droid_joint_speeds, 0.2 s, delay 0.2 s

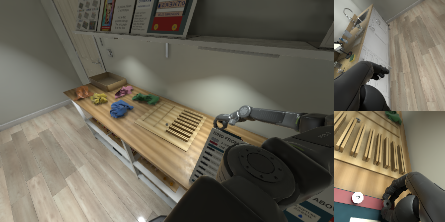R joints 84 120 -114 92 117 -28 -38, 187 -664 67, -1 0 -100, 99 -16 -1, 13, tips 15 34 124, 24 61 125, 6 62 126, -10 40 63, -21 39 56. L joints 97 94 -59 141 83 -105 71, 275 380 345, 0 0 -100, -87 -50 0, 96, tips 15 12 123, 21 -106 124, 4 -106 125, -13 -107 122, -28 -104 102. Torso joints 380. Base. Head -43 39. Camera 50 -60 624, 57 -53 -62, -68 -73 0

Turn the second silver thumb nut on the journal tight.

[-0.71, -0.06, 0.31, 0.18, -1.03, 0.44, 1.67, 1.00, 0.000, 0.000, 0.000, 0.000, 0.000, 0.000, 0.000, 0.000, 0.000, 0.000, 0.000, -0.009, -0.001, 0.000, -0.007, 0.00, 0.01, 0.00, 0.00, 0.00, 0.00, 0.00, 0.00, 0.000, 0.000, 0.000, 0.000, 0.000, 0.000, 0.000, 0.000, 0.000, 0.000, 0.000, 0.000, 0.000, 0.000, 0.000, 0.000, 0.000, 0.000, 0.00, 0.00, 0.00]
